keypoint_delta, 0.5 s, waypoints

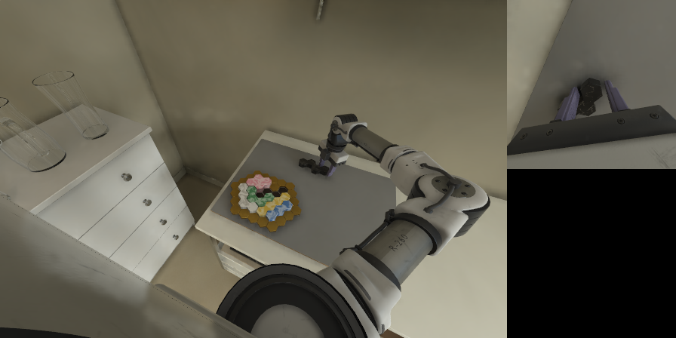R 307 592 523, 1 100 -1, 36 -1 -93, 48. Base. Camera 624, 0 75 66, 100 0 0

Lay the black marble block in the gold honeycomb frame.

R499490499518499457483500545 B500500500
